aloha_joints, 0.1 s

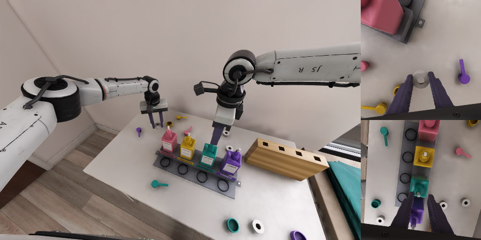R joints 112 27 -109 103 -73 77 -4, 436 -96 222, 0 0 -100, 96 -27 0, 32. L joints 89 17 -113 51 104 -71 48, 608 183 75, 1 0 -100, -29 96 0, 36. Torso joints 395. Base. Camera 151 8 586, 71 7 -71, 10 -100 0
[1.550, 0.297, -1.975, 0.884, 1.816, -1.239, 0.842, 0.28, 1.954, 0.478, -1.910, 1.790, -1.270, 1.350, -0.074, 0.25, 0.395, 0.000, 0.000, 0.000]

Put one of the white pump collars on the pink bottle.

[1.671, 0.342, -1.975, 1.031, 1.847, -1.307, 1.082, 0.26, 1.943, 0.540, -1.917, 1.735, -1.279, 1.377, -0.245, 0.31, 0.395, 0.000, 0.000, 0.000]
